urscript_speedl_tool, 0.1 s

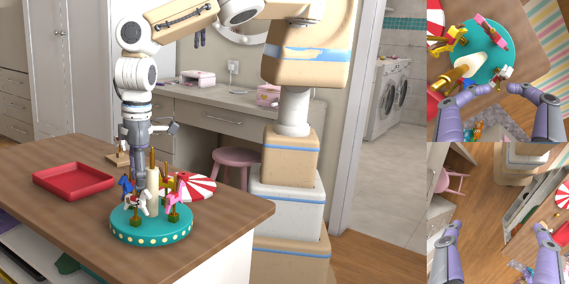R -47 84 1524, 0 100 0, -13 0 -99, 126, tips 0 -74 146, 0 74 147. L -146 340 763, 0 100 0, 31 0 -95, 25, tips 0 22 130, 0 -20 131. Base. Camera 1177, 2 30 95, 100 -5 0

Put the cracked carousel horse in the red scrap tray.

speedl(in_tool([0.000, 0.000, 0.000, 0.00, 0.00, 0.00]), a=5) # right
rq_move(0) # right
set_thumb([0.000, 0.000, 0.000]) # right
set_index([0.000, 0.000, 0.000]) # right
speedl(in_tool([0.003, -0.001, 0.010, 0.00, 0.00, 0.00]), a=5) # left
rq_move(215) # left
set_thumb([0.000, -0.010, 0.000]) # left
set_index([0.000, 0.000, 0.000]) # left
set_base([0.000, 0.000, 0.00])
